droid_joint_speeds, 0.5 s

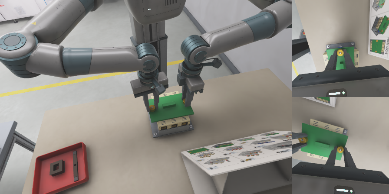R joints 83 46 -101 126 -104 79 -96, 472 -203 118, 0 0 -100, -5 -100 0, 27. L joints 82 10 -98 104 -101 83 -3, 499 -55 117, 0 0 -100, 99 -14 0, 26. Torso joints 829. Base. Camera 851 -314 676, -61 15 -78, 34 94 -9

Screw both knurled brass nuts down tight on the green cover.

[-0.13, 0.01, 0.17, 0.00, -0.03, 0.11, 2.03, 0.88, 0.08, -0.01, -0.10, 0.01, 0.05, -0.11, -2.04, 0.87, 0.001, 0.000, 0.000, 0.000]
